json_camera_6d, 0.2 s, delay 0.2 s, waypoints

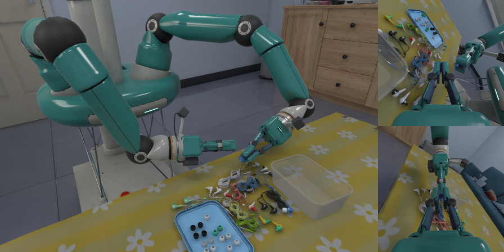R 107 52 638, 98 -3 21, 20 -21 -96, 9. L 160 80 641, -76 59 -29, -62 -78 5, 3. Camera 453, -5 -88 -46
{"right": {"position": [0.107, 0.052, 0.638], "rotation": [-0.068, -0.978, 0.199, 0.196, -0.209, -0.958], "gripper": 0.009}, "left": {"position": [0.160, 0.080, 0.641], "rotation": [0.195, -0.217, -0.957, -0.624, -0.780, 0.050], "gripper": 0.003}}

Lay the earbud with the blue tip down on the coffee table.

{"right": {"position": [0.115, 0.064, 0.638], "rotation": [-0.065, -0.978, 0.196, 0.200, -0.205, -0.958], "gripper": 0.008}, "left": {"position": [0.160, 0.080, 0.641], "rotation": [0.195, -0.216, -0.957, -0.624, -0.780, 0.050], "gripper": 0.000}}
